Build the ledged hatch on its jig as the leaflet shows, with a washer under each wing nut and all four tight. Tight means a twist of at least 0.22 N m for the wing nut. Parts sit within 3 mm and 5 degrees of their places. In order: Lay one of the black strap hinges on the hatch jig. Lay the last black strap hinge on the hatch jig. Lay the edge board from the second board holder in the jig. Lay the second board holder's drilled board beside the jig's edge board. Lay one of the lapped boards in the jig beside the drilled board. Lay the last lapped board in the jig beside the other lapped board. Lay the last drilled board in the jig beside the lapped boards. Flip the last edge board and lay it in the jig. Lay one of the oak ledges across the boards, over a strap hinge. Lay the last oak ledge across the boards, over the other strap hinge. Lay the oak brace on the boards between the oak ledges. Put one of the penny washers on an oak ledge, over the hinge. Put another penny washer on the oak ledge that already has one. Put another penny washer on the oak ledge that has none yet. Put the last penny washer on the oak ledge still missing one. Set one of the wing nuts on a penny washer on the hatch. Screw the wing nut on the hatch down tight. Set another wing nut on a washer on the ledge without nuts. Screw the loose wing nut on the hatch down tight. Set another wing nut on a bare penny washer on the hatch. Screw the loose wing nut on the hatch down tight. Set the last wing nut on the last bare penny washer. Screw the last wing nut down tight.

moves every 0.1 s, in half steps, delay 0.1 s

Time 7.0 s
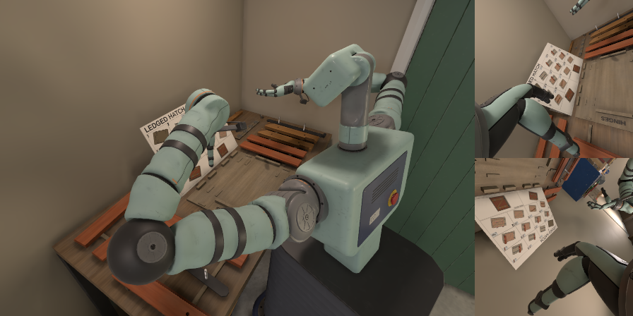C537 R533603501431520569428492431081t513490603i518589604m503590605e653587483 L481603389500600500535500406081t513510603i518411604m503410605e469580298

R543590540379580498500e489500507
R551572527395584498500
R560552518411584498500
R565536511430584499500
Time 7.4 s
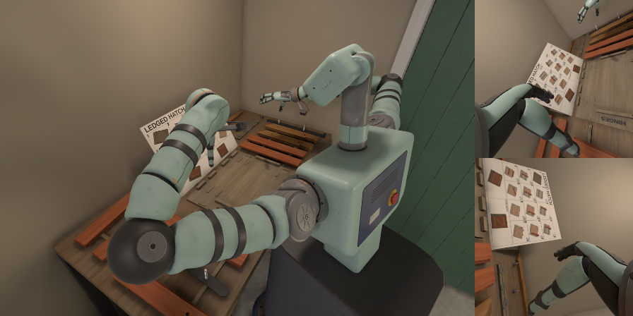C537 R543625511470582548409461511081t513490603i518589604m503590605e651589484 L481603389500600500535500406081t513510603i518411604m503410605e469580298

R566520505444580497500
R564508501456572496500
R561500498466564495500e502498498
R555494495476556495500
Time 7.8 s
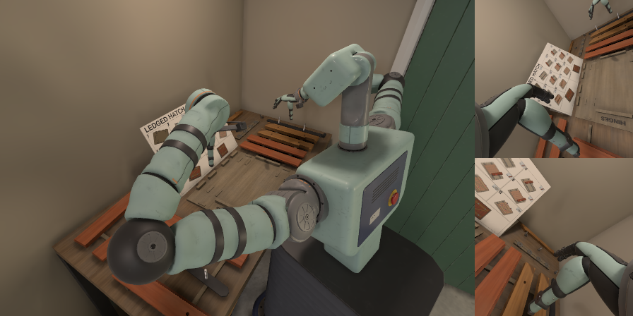C537 R558632511490598516435481574081t513490603i518589604m503590605e652587483 L481603389500600500535500406081t513510603i518411604m503410605e469580298

R551494493483548494500
R543492494487540494500
R535490495491534495500
R529490494495526495500
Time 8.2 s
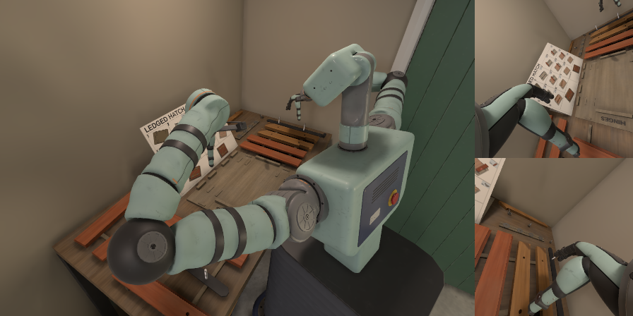C537 R569632510497600503467496594081t513490603i518589604m503590605e653585482 L481603389500600500535500406081t513510603i518411604m503410605e469580298

R521492495497516496500e500506502
R512494498498510498500
hold
hold
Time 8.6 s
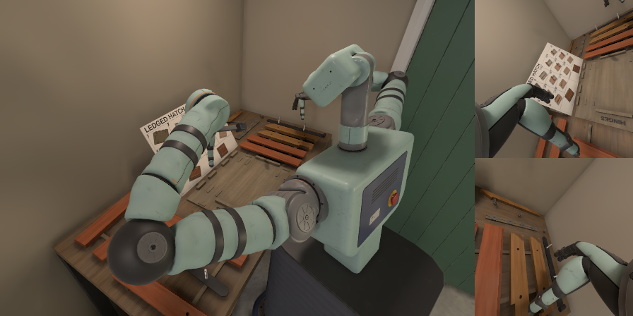C537 R573631509500600500481500598081t513490603i518589604m503590605e654586482 L481603389500600500535500406081t513510603i518411604m503410605e469580298

hold
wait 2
R502494498
R503494496
hold
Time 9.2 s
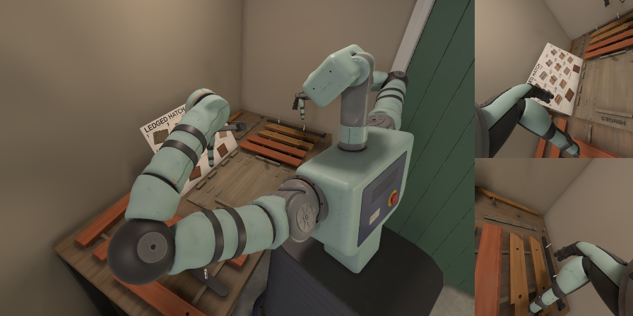C537 R574631509500600500482500598081t513490603i518589604m503590605e654585482 L481603389500600500535500406081t513510603i518411604m503410605e469580298

hold
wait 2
L500498498500502500500
L499500496500504500500
L495502495500506498500
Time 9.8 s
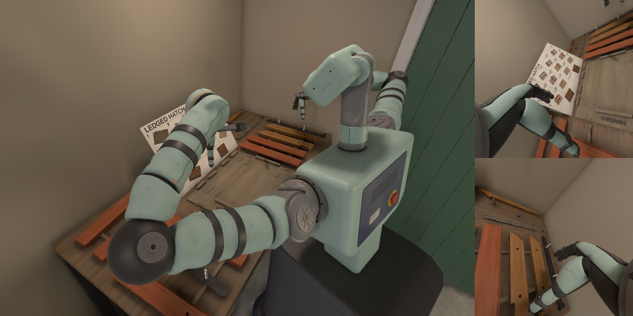C537 R574631509500600500482500598081t513490603i518589604m503590605e654585481 L481603389500600500535500406081t513510603i518411604m503410605e469580298

L495502495500508498500e494514497
L495504495502512498500e492522499
L494506497503514496500
L496508501503518494500e490526503
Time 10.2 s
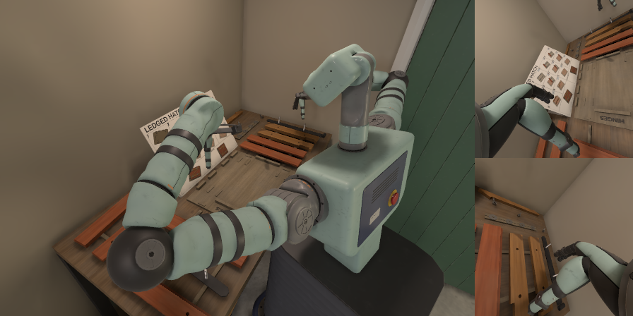C537 R574631509500600500482500598081t513490603i518589604m503590605e654585481 L480604388501600500530500405081t513510603i518411604m503410605e469584297

L501510506503522494500e483532510
L505510511505526495500e480536513
L510510515505530495500e477534521
L515510522505534495500e474530531
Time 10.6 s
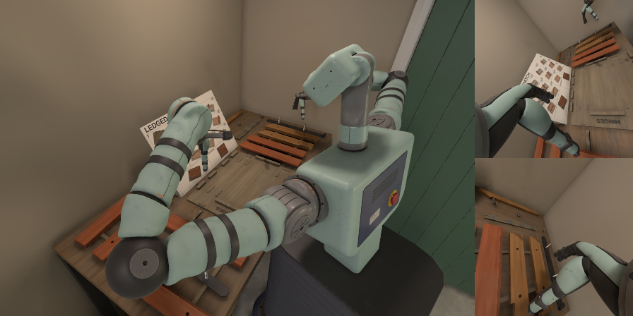C537 R574631509500600500482500598081t513490603i518589604m503590605e654585481 L480607390506600502512502401081t513510603i518411604m503410605e465591299

L523510527506538497500e473528539
L530510530506542497500e472524547
L536508533504544499500e469516550
L540506536504544501500e472508561
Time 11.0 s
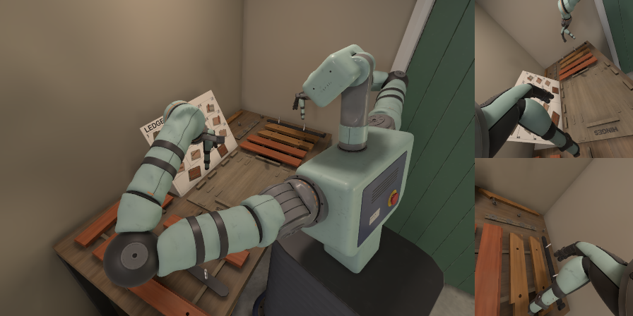C537 R574631509500600500482500598081t513490603i518589604m503590605e654585481 L484610396510599504483505402081t513510603i518411604m503410605e459597307

L544504534504542503500e474504561
L544502530503542504500e480492562
L543502526503540504500e484488556
L541502522501536506500e489480555
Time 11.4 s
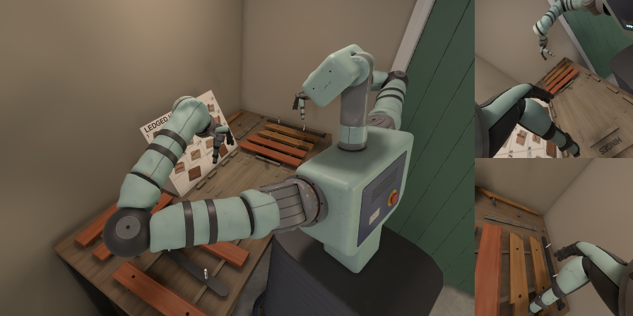C537 R574631509500600500482500598081t513490603i518589604m503590605e654585481 L493611404508600502451506413081t513510603i518411604m503410605e454596320

L536502517499532508500e491478549
L530502514499526506500e495478540
L525502509501522506500e498482532
L519502507501516506500e499486526
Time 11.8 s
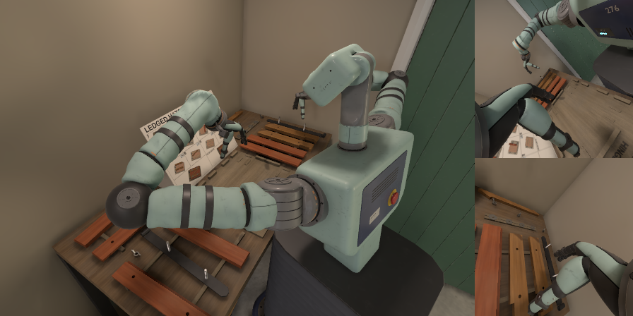C537 R574631509500600500482500598081t513490603i518589604m503590605e654585481 L501612409503600500431503428081t513510603i518411604m503410605e452591331

L514498504499510504500e500486518
L508498499500506502500e500494512
Le500498502
R500496498
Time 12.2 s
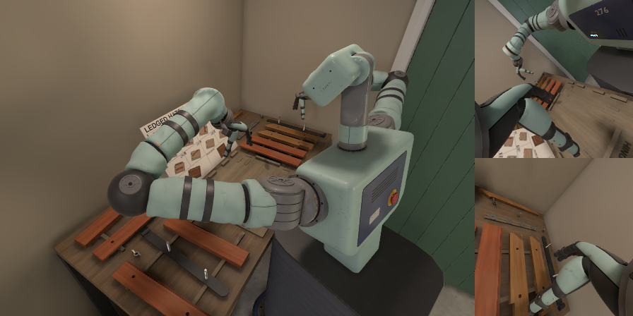C537 R574631509500600500482500598081t513490603i518589604m503590605e654585481 L504613410500600500424500434081t513510603i518411604m503410605e452588335

hold
hold
B500500501
B500500510
L500498498 B499501526
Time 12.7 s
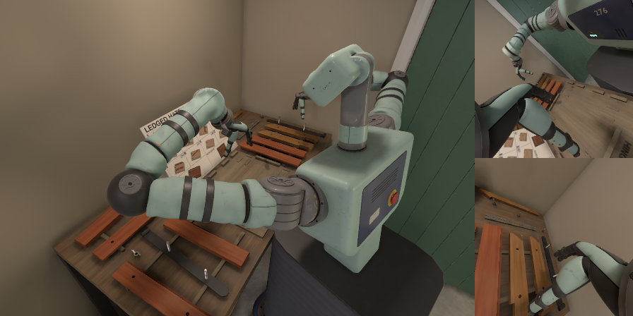C537 R574631509500600500482500598081t513490603i518589604m503590605e653585482 L504613410500600500424500435081t513510603i518411604m503410605e452588334

B498501542
B498501554
B497501561
B497502561
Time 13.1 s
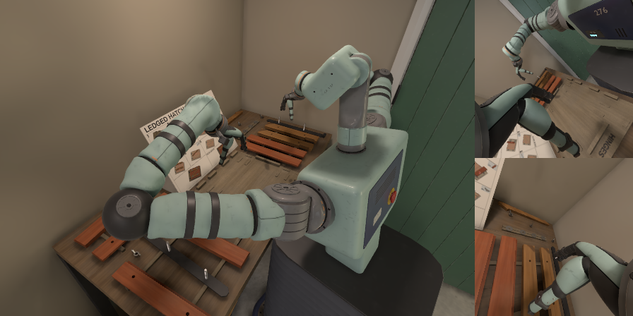C537 R560631507500600500472500596081t513490603i518589604m503590605e639585488 L500613401500600500431500428081t513510603i518411604m503410605e457588318

B498502556
B498501546
B498500531
hold
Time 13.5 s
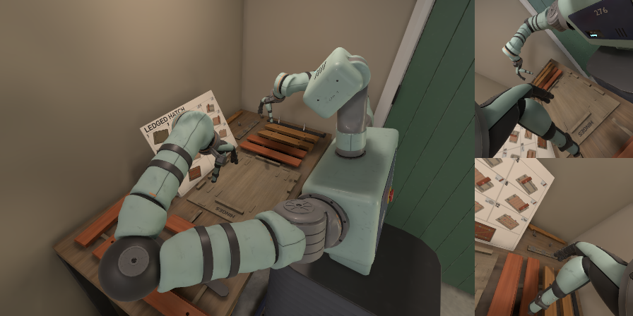C537 R532631497500600500454500589081t513490603i518589604m503590605e617585494 L494613382500600500446500416081t513510603i518411604m503410605e466588295

hold
hold
hold
hold
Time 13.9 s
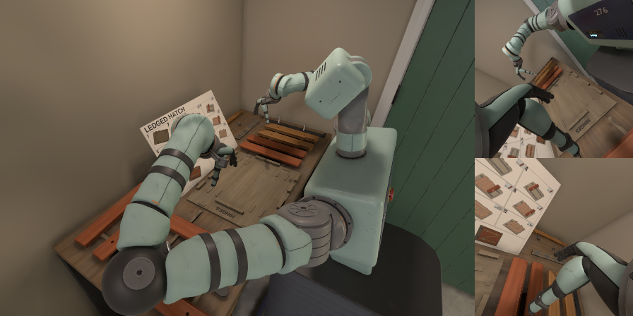C537 R530631496500600500452500588081t513490603i518589604m503590605e614585494 L494613380500600500448500415081t513510603i518411604m503410605e468588292

hold
hold
hold
L489518488
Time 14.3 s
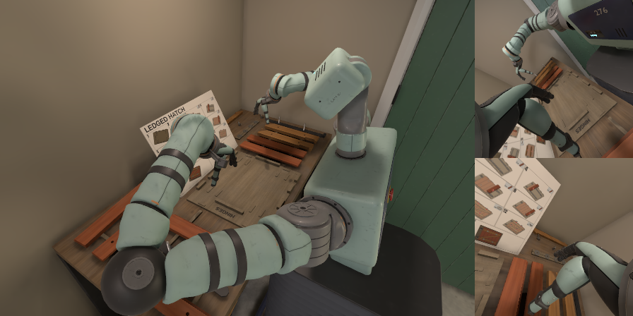C537 R530631496500600500453500588081t513490603i518589604m503590605e614585494 L494613380500600500448500415081t513510603i518411604m503410605e468588292

L473540474500502500500t500498501i500502501m500503500
L463556463t500492501i500508501m500508500
L453568457500502500500t500489501i500511501m500512500
L452574455500504500500t500488500i500512500m500512500
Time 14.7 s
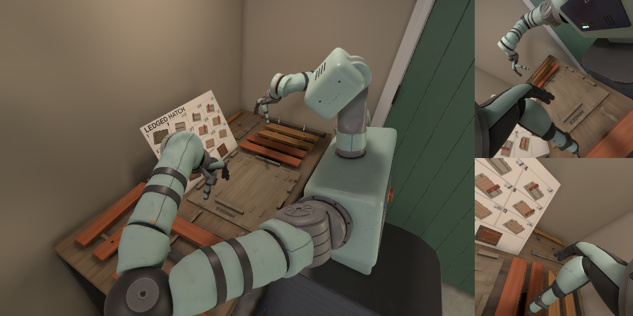C537 R530631496500600500453500588081t513490603i518589604m503590605e614585494 L489621376500600500447500415081t513508604i518414605m503414605e471591286

L452574455t500488500i500511500m500512500
L450574455500502502500t500488500i500511500m500512500
L452574455498502502500t500490500i500506500m500504500
L452574455498504502500t500498500i500501500m500501500
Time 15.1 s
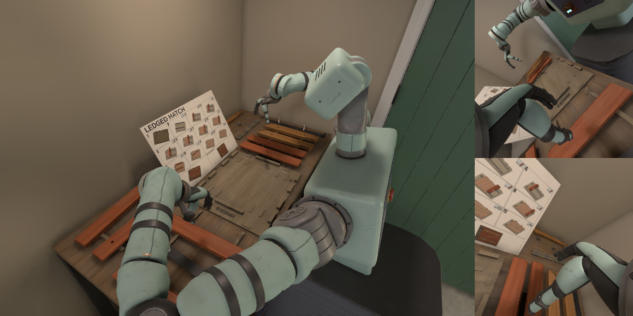C537 R530631496500600500453500588081t513490603i518589604m503590605e614585494 L476641364501600501445501417048t513491605i518431606m504430605e476595276

L451572457t500498500i500502500m500501500
L451572457500502502500t501486498i500510499m500507499
L457570460t500499500i500502500m500502500
L471560472500502502500t500494499i500504499m500503499
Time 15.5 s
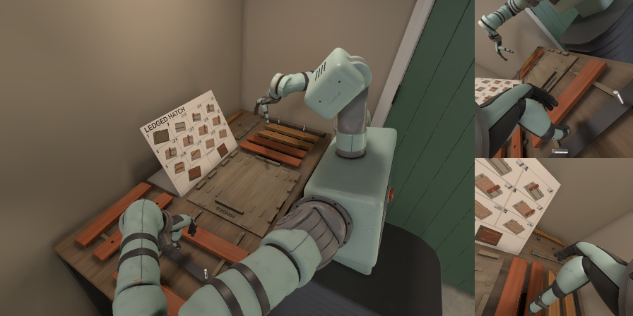C537 R530631496500600500453500588081t513490603i518589604m503590605e614585494 L465658355500600501443501418035t513483604i518437605m504434605e479600273

L486544486t499506500i500496500m500499500
L497522494e495510505
L500504498t500505501e495502507
Le495498507
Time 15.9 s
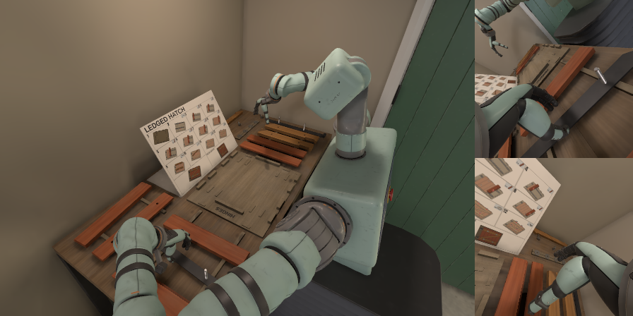C537 R530631496500600500453500588081t513490603i518589604m503590605e614585494 L461667352500600500442500418040t513486604i518434605m504434605e479604272

hold
hold
L502510500500500500500
L504522501
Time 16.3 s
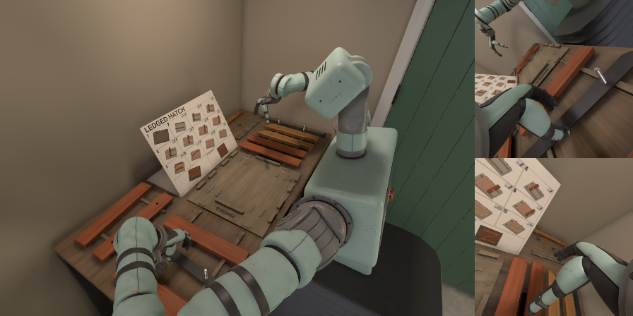C537 R530631496500600500453500588081t513490603i518589604m503590605e614585494 L461667352500600500442500418042t513488605i518433605m504434605e478603273

L504522501
L504518501
L502516498
L502514498
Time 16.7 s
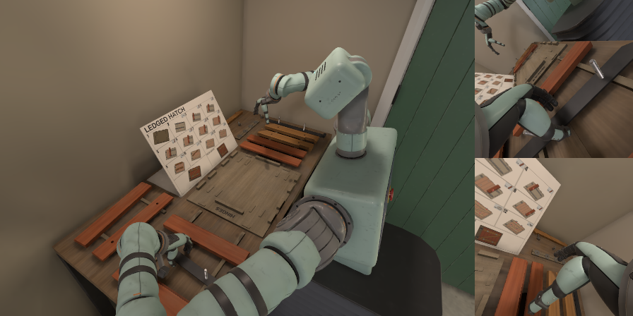C537 R530631496500600500453500588081t513490603i518589604m503590605e614585494 L462672352500600500442500418042t513488605i518433605m504434605e478606273

L502508500
hold
L502498498498500500500
Lt500496499i500503500m500502500
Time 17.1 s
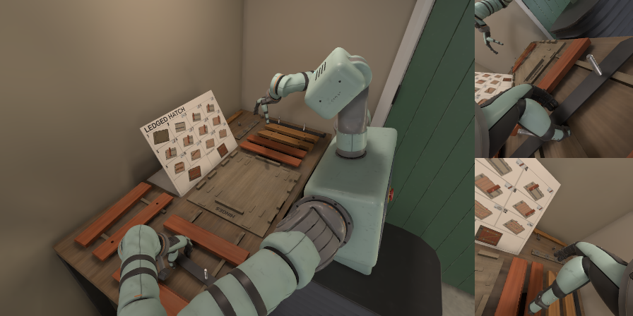C537 R530631496500600500453500588081t513490603i518589604m503590605e614585494 L462674352500600500442500418042t513488605i518433605m504434605e478608273

Lt500490499i500508500m500508500
Lt500488499i500512500m500511500
Lt500498500i500501500m500500501
Lt500493499i500503499m500500499
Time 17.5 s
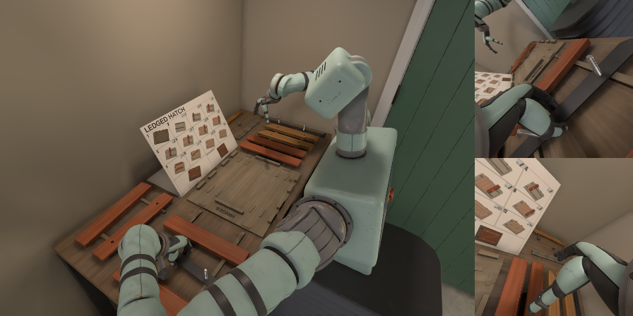C537 R530631496500600500453500588081t513490603i518589604m503590605e614585494 L462674352500600499442500418027t513481604i518441605m504441605e478608274

Lt501484496i500508497m500502498
Lt502478494i499513497m500506498
Lt502480494
L502496500t502479493i499514496m500507498
Li500515496
hold
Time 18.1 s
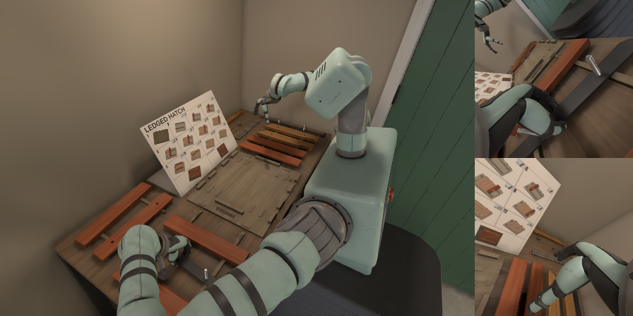C537 R530631496500600500453500588081t513490603i518589604m503590605e614585494 L462674352500600499442500418025t513478604i517441605m503441604e478608274

L502492500
L502468502
L505442509502496500500
L514432532500484500500
L521434553500472500500
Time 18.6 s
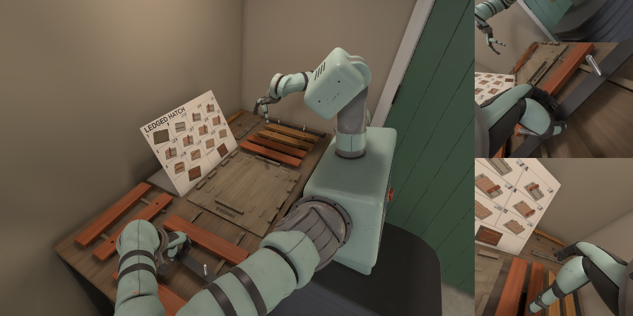C537 R530631496500600500453500588081t513490603i518589604m503590605e614585494 L462668353500600500443500418025t513478604i518441605m503440604e478605273

L523456568500466500500
L524482574500464500500
L526492574502462500500
L528492574502462500500
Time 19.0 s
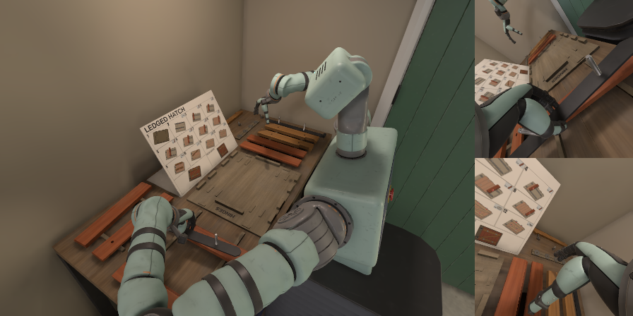C537 R530631496500600500453500588081t513490603i518589604m503590605e614585494 L466660367500600499465499406025t513478604i518441605m503440604e475604278

L528492574502462500500
L528492574502462502500
L528492574502462502500
L528492574502462500500
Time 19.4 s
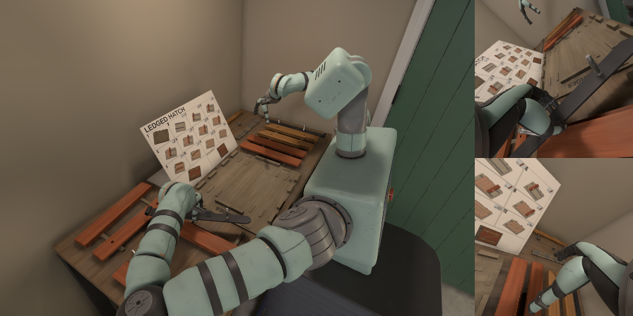C537 R530631496500600500453500588081t513490603i518589604m503590605e614585494 L472660384500600499493499400025t513478604i518441605m503440604e468608288

L526492574502462500500
L526492574502462502500
L528492574502462502500
L528492576502462502500
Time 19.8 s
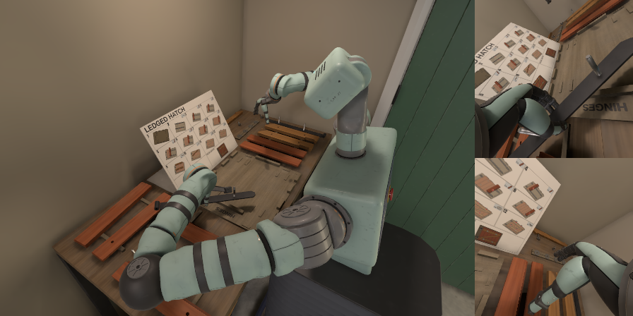C537 R530631496500600500453500588081t513490603i518589604m503590605e614585494 L477659401501600499523499403025t513478604i518441605m503440604e462614307

L526492574500462502500
L526492574500462500500
L526492574502464502500
L527492572502464502500
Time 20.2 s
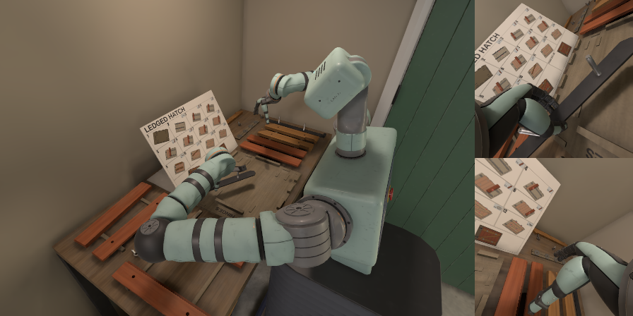C537 R530631496500600500453500588081t513490603i518589604m503590605e614585494 L483658418501600499550499413025t513478604i518441605m503440604e461616330

L527492572500462502500
L527492572500462502500
L527492572502462502500
L523494568502464500500
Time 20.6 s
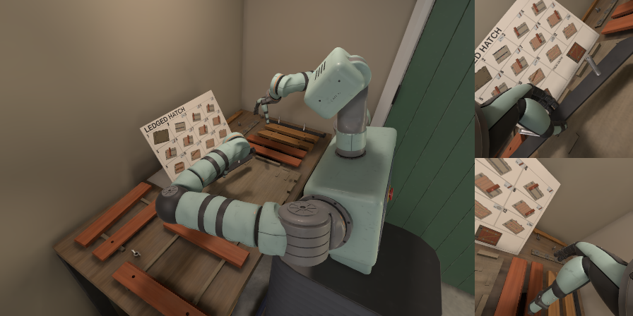C537 R530631496500600500453500588081t513490603i518589604m503590605e614585494 L488658435500600499572499431025t513478604i518441605m503440604e467614354

L518508549500474500500
L512518528500484502500
L505512509
hold
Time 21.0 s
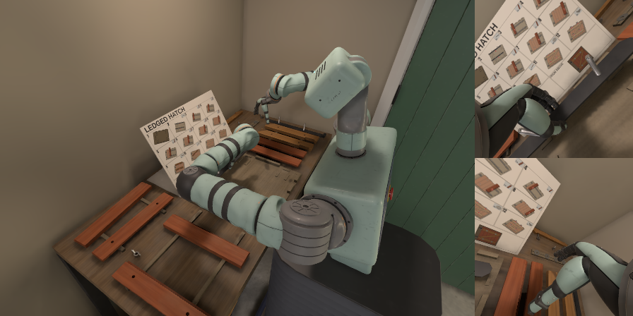C537 R530631496500600500453500588081t513490603i518589604m503590605e614585494 L492660446501600499585499447025t513478604i518441605m503440604e475613368

L501496496
hold
L502494498
hold
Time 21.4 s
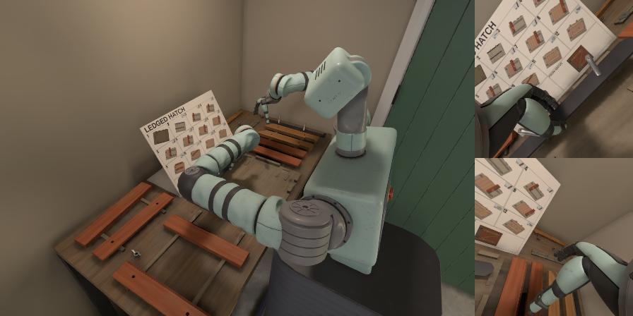C537 R530631496500600500453500588081t513490603i518589604m503590605e614585494 L492661447500600499585500448025t513478604i518441605m503440604e476614369

hold
hold
L501492496
hold
